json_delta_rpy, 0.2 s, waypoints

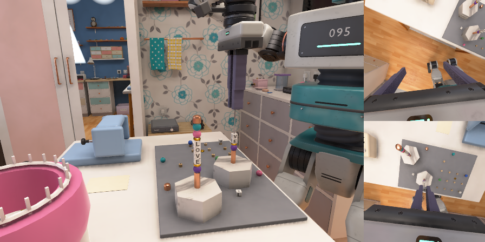R 453 -92 984, 0 0 -100, -47 -88 0, 12. L 355 234 1065, 0 0 -100, 0 -100 0, 128. Base. Camera 868 231 1078, -60 -76 -25, -78 63 -2

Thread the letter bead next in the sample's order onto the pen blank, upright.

{"right": {"position": {"x": 0.0, "y": 0.0, "z": -3.0}, "grip": 0.07}, "base": {"forward": 0.1, "left": 0.0, "turn_left": 0.0}}
